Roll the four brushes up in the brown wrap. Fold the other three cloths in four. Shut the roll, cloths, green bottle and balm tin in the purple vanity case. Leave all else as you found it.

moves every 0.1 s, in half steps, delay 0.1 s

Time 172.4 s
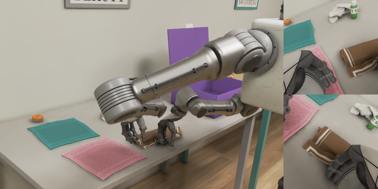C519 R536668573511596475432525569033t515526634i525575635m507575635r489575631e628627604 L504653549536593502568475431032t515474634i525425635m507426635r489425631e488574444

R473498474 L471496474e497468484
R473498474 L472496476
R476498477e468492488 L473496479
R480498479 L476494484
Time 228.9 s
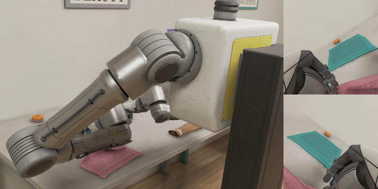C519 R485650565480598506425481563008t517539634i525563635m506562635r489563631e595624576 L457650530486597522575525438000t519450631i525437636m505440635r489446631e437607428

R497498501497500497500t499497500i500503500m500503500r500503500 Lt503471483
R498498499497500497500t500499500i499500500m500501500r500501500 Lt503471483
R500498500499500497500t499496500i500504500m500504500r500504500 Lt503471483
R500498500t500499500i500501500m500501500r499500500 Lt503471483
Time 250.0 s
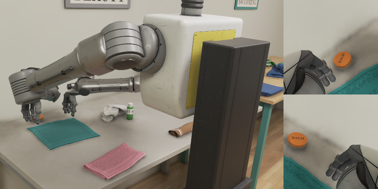C519 R417662632496600492435504576039t514523634i525578635m506578635r489579632e523603598 L382662603508600502569496428038t514477634i525422635m507422635r489421631e413588498

R499516502 L499518502
R499518502 L499520502
R501518503 L500518500500500500500
R502518501 L502518501
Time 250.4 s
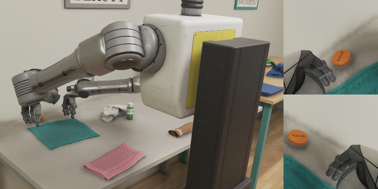C519 R416666633496600492435504576039t514523634i525578635m506578635r489579632e521603596 L381666603508600502569496428038t514477634i525422635m507422635r489421631e415589500

R503516499 L503516499
R501512498 L503514499
R503510499 L503510499
R503506499 L503506497
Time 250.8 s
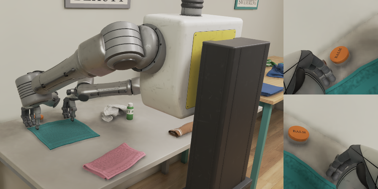C519 R416670633496600492435504576039t514523634i525578635m506578635r489579632e520604595 L381670604508600502569496428038t514477634i525422635m507422635r489421631e417591501

L503504497
Lm500499500
hold
Rt500499500 Lm500499501
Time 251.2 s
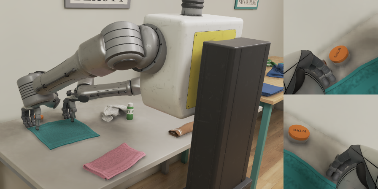C519 R416670633496600492435504576039t514523634i525578635m506578635r489579632e520604595 L381670604508600503569496428038t514477634i525422635m507422635r489421631e417591502

Rt500500501r500499500 Lm500500501r500501500
Ri500499500m500499500 Lt500497500i500501500r500504500
R505500497t500501500r500498500 L504502495t501492499i500504500m500501500r500505500
R506500496499500497500t500504499i500498500r500496500 L506502494499500497500t501485497i499507499m500503499r500504500
Rr500498500 Lt501485497i499507499m500504499r500503500
R506500496498500499500t500501500i500499500m500501500r500498500 L506502496499500497500t501483495i499509498m500506499r500503500
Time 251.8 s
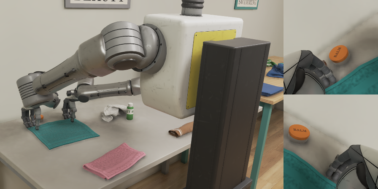C519 R416670633497600491435505576035t515526634i525577635m506578635r489575632e520604595 L382670603509600502569495428023t516465632i524428634m507424634r489426631e417591501

R506500496498500499500t500508499i500496499m500498500r500497500 L506502496t500487496i500508498m500506499r500503500
R506500496t501516496i499492498m500495499 L506500494498500499500t500490497i500507498r500503500
R506500494499500497500t502520495i499489498m500493499 L506500494496500499500t499495499i500505499m500504500r500503500
R506500494t501516495i499491498m500494499r500498500 L506500494t499496499m500503500r500503500
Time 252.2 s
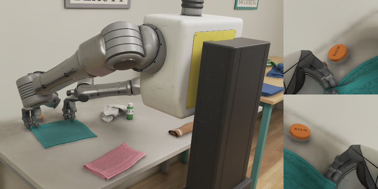C519 R417670632498600491435506576020t516537632i524571634m506575634r489573632e520604595 L382670603510600501569494428006t518454629i524435633m507430633r489430631e417591501

R506498496498500499500t500509497i500493498m500495499r500497500 L506500494499500497500t499496499i500505499m500503500r500503500
R506498496498500499500t499505499i500495499m500496500r500496500 L506500494t499495499i499506499m500504500r500503500
R506498496498500499500t499505499m500497500r500496500 L506500494499500497500t499494499
R506498496498500499500t499505499i500495499m500497500r500497500 L506500494t499493498i499506498m500504500r500502500
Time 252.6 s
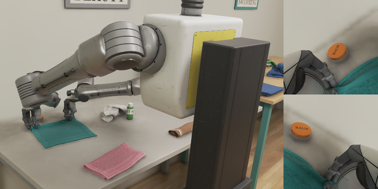C519 R418670631499599489435507576003t518547630i524565633m506568634r489569632e521604595 L383670602511599500569493428004t518454630i524436634m507433633r489434631e416591500

R506498496498500499500t499506498i499494499m500497500r500497500 L506500494t500492498i500507498m499504500r500503500
R506498496t499507498i499493499m500497500r500497500 L506500494498500499500t500492497i500508498m499505499
R506498496498500499500t499507497m500497499r500497500 Lt500492497
Rt500508497i499492497m500497499r500497500 L504502495t500491497i499509498m500505499r500502500
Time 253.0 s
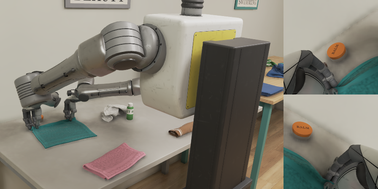C519 R418670630499599488435508576002t518547630i524564634m506565634r489565632e521605595 L384670601511599499568492428003t518454631i525436634m506434634r489436631e416591500

R503498497t500509497 L504502495t500491496i499509497
Rt500509497 Lt500490496m500505499r500502500
R503498497t500509497i500491498m500498500r500499500 L504502495t500489496i499509497m500505499
Rt500509497 Lt500489496
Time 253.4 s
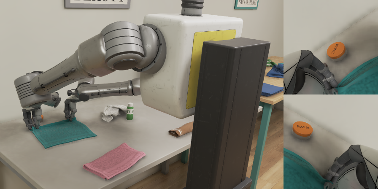C519 R419670630499599488435509576000t518548631i524565634m507564633r489563632e522605595 L384670601511599499568492428002t518454631i525437634m506435634r489438631e416591499

Rt500509496i499490497r500499500 L506502496t500489496r500501500
R505500497t500510496i498490497m500496499r500498500 Lt500489496i498510497m500506499
Rt500511496 Lt500489496
Rt500511496 Lt500488495m500506498r500501500
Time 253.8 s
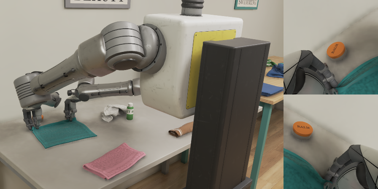C519 R419670630499599488435509576000t518547631i524564635m507563634r489561632e522605595 L384670601511599499568492428002t518454631i524437635m507435635r489439631e416591499

Rt500511495i499489496r500499500 Lt501487495i499511496
Rt500512495m499496499r500499500 Lt501487495r500501500
Rt500512495 Lt501487495
Rt500512496 Lt501487495m499506498
R503498499t500512495r500499500 L503502497t501487495r500501500
R503494497t500512495 L504498495t501487495
R503488497t500512495i498488496 L504492495t501487495
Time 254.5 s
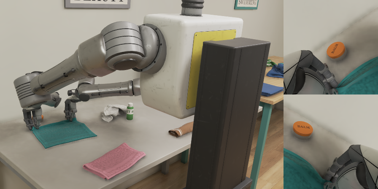C519 R419670630499599488435509576000t518548631i525564635m506562634r489559632e522605596 L384670601511599499568492428002t518454632i525437635m506436635r489441631e416591499

R505482497t500512495 L506484496t501487495
R506478496t500512495e501490511 L506476494t501486495
R506476496t501512495m500496499 L506474494t501486495i498511496
R506476496t501512495 L506476496t501486495
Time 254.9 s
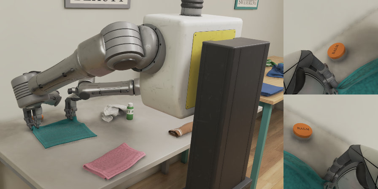C519 R419667629499599488435509576000t518547632i525564635m506562634r489559632e524604598 L385667600511599499568492428001t518454632i525437635m506437635r489441631e414590496

R506480496t501513495 L505482497t501486494m500506498r500501500
R505486497t501513495m500496498r500499500 L505486497t501486494i498512496e494488506
Rt501513495i498488496 L503490499t501486494e498490508
R503496499t501513495 Lt501486494
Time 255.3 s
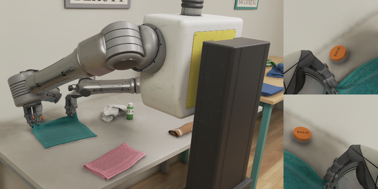C519 R420664629499599488435509576000t518548632i525564635m506562635r489558632e525604599 L385664599511599499569492428001t518454632i524437635m506437635r489442631e412588496

Rt501513494 Lt501485494i499512495m500506497r500501500
Rt501513494i498487495 Lt501485494
Rt501514494 Lt501485494
Rt501514494 Lt501485494i498512496
Rt501514494 Lt501485494
R506492496502500501500t501514494 L506492494t501485494
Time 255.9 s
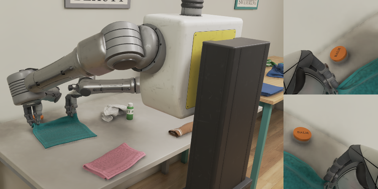C519 R420663629499599488435509576000t518547632i524563635m506561634r489558632e525604599 L385664600512599499568491428000t518455633i525439635m507438635r489443631e412588496

R513480487505500504500t501514494 L513480487503500503500t501484494
R518472478508500507500t501514494 L517472480508500507500t501484494m500506498
R524468472510500508500t501514494 L521468473510502509500t501484494
R527468469510500509500t501514494 L524468470510502509500t501484493r500501500
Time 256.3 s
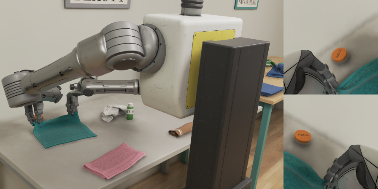C519 R423659625495600493435502576000t518547632i524563635m506561634r489558632e531608600 L388659596507600504568498427000t518454633i525439635m507438635r489443631e409588488

R529474468511500510500t501514494 L528472467511502510500t501484493i497512495m499507497
R531480464511500510500t501513494 L531478464511502510500t501484493
R534482461511500510500t501513494 L534480461511502510500t501484493
R534484461511500510500t501513494e539524496 L534484461511502510500t501484493e498516447
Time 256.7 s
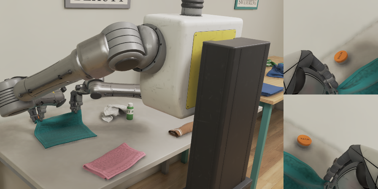C519 R429653617487599503436489576000t518547632i524563635m506561634r489558632e540614599 L394653588499599513567510427000t518454633i524439635m506438635r489444631e408592476

R534488461511500510500t501513494e538522493 L534488461513502511500t501484493e502518450
R533496462511500510500t501513495e537524489 L533496462513502511500t501484493
R531502464511500510500t501513495 L533502464511502510500t501484493
R530508466513500511500t501513495 L530508466511502512500t501484493
